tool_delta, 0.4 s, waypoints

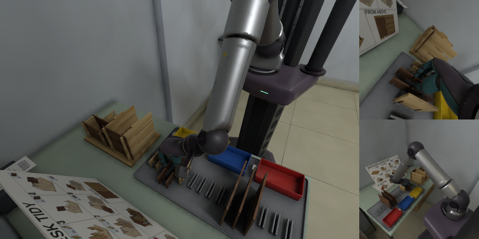R -60 518 361, -12 99 8, -84 -14 53, 9, tips 15 34 125, 24 59 126, 6 59 126, -10 40 66, -22 39 60. Base. Camera 558, -3 66 75, 100 5 0

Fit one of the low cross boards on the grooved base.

R500500500500500499491t503520493i498501500m499501500r500500500l500500500 B500500500
